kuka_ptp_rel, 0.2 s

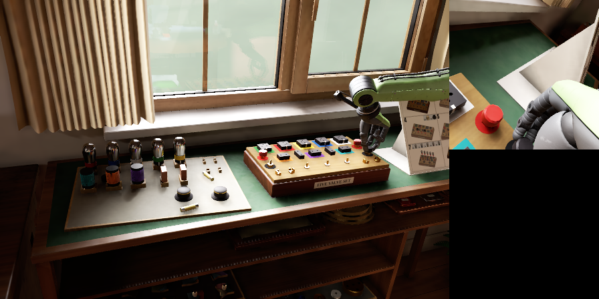R joints 42 31 36 -110 139, 444 -511 79, 3 0 -100, -97 -24 -3, 16, tips 8 32 123, 24 60 124, 7 66 126, -10 43 56. Torso joints 777. Base. Camera 1243 365 569, -31 -85 -43, -94 33 3

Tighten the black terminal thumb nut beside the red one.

GRIP(1.8)
SET_thumb({thumb_x -10.6, thumb_y -17.9, thumb_z 9.0})
SET_index({index_x 1.1, index_y 5.9, index_z 2.5})
SET_middle({middle_x 1.4, middle_y 11.5, middle_z 6.1})
